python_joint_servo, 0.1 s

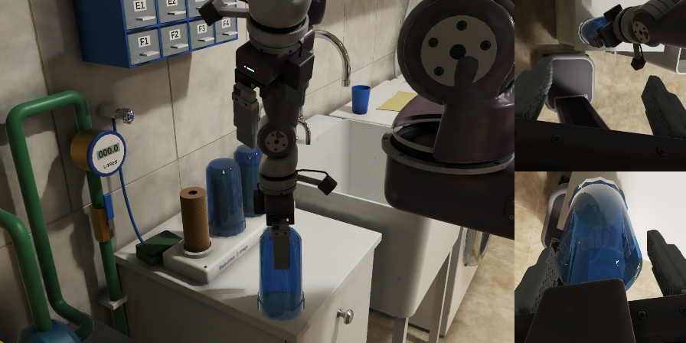R joints -34 64 18 90 0 10 0, 368 21 138, -3 -2 -100, 56 -83 0, 94. L joints 11 -15 26 141 59 26 109, 300 151 443, 28 -33 -90, -14 -94 31, 94. Torso joints 944. Camera -50 692 655, 52 -75 -42, -83 -56 -3
right.servo_j([-0.598, 1.117, 0.313, 1.568, 0.009, 0.175, -0.002])
right.gripper.move(0.094)
left.servo_j([0.198, -0.254, 0.452, 2.469, 1.036, 0.460, 1.905])
left.gripper.move(0.094)
torso.move(0.944)

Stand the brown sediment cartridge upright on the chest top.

right.servo_j([-0.591, 0.971, 0.317, 1.672, -0.009, 0.183, 0.013])
